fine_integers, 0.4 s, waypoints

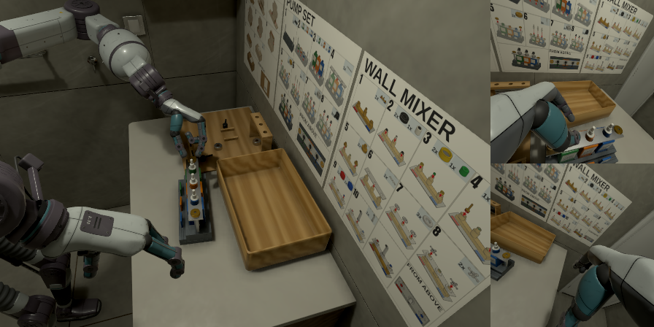R 613 -354 1210, 1 0 -100, 100 0 1, 119, tips 21 -14 152, 30 130 154, 6 130 154. L 694 87 1083, 1 -67 -74, -100 -5 4, 10, tips 21 -36 153, 23 -80 155, 8 -55 93. Camera 765 -637 1711, 10 72 -69, 99 -11 2
61294,-35406,121000,22186,22205,79,11900,2131,-1370,15187,2994,12971,15356,576,13033,15449,69436,8662,108253,18487,-17222,6686,1046,2126,-3634,15302,2312,-7982,15490,823,-5458,9278

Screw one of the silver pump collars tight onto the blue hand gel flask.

61244,-35386,120993,22219,22213,-3,11900,2124,-1353,15192,2996,12954,15362,572,13023,15453,71765,15020,107628,19746,-18584,5040,1744,2124,-3271,15304,2268,-8335,15488,822,-5467,9310
